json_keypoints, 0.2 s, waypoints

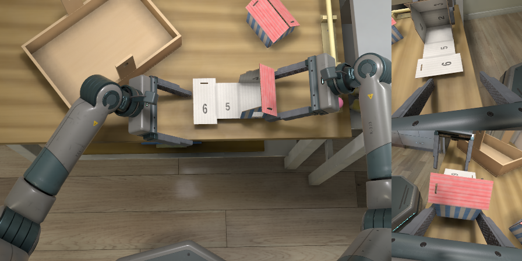R 531 -385 662, 18 75 -64, 97 -24 -1, 93. L 540 -176 639, -16 -65 -74, -97 24 0, 113. Camera 194 -102 1893, 24 -7 -97, -26 -97 1
{"right": {"points": [509.8, -474.4, 738.7, 476.1, -371.3, 662.3, 585.7, -398.4, 660.9]}, "left": {"points": [558.9, -97.2, 727.4, 474.9, -159.8, 638.8, 604.4, -191.3, 638.5]}}

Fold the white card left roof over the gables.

{"right": {"points": [511.1, -475.9, 747.8, 477.8, -373.3, 671.6, 584.7, -398.8, 669.9]}, "left": {"points": [556.4, -109.0, 728.2, 472.7, -171.6, 639.2, 602.3, -202.6, 638.8]}}
